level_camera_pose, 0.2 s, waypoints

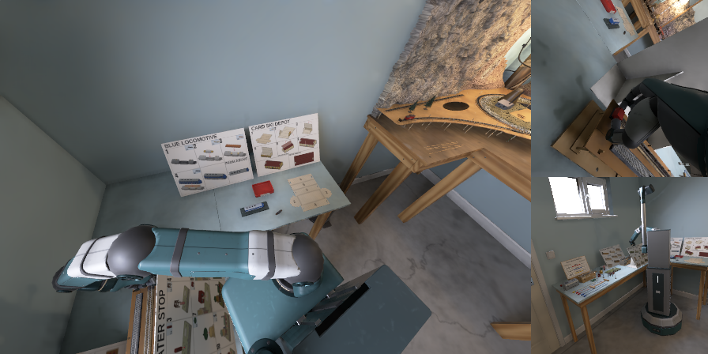R -423 774 104, 7 97 -22, 95 0 33, 11, tips 18 28 106, 18 63 108, 7 45 63. Base. Camera 858, 0 78 63, 100 0 0
R394694276507597478595500533011t500500500i500500500m500500500 B500500500

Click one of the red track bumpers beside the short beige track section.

R394694276507597478595500532012t500501499i500501500
